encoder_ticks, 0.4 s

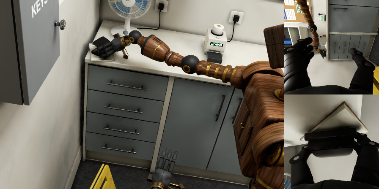R joints 72 27 26 7 -49 -87, 858 -622 942, 71 -34 -62, 44 90 1, 97, tips 0 -59 146, 23 61 147, 0 56 147, -23 89 140. L joints 10 19 99 -71 98 106, 450 119 864, -18 -98 -7, 6 6 -100, 101, tips 0 60 144, 23 -58 146, 0 -58 146, -23 -58 146. Torso joints 614. Camera 584 1136 1949, 1 -81 -59, -99 -10 12
2868,2354,2347,2126,1494,1054,97,0,-59,146,23,61,147,0,56,147,-23,89,140,2161,2268,3177,1238,3164,3251,101,0,60,144,23,-58,146,0,-58,146,-23,-58,146,614

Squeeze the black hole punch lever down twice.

2877,2352,2325,2120,1505,1051,100,0,-61,145,23,64,147,0,59,147,-23,89,140,2162,2268,3176,1238,3164,3250,101,0,60,144,23,-58,146,0,-58,146,-23,-58,146,614
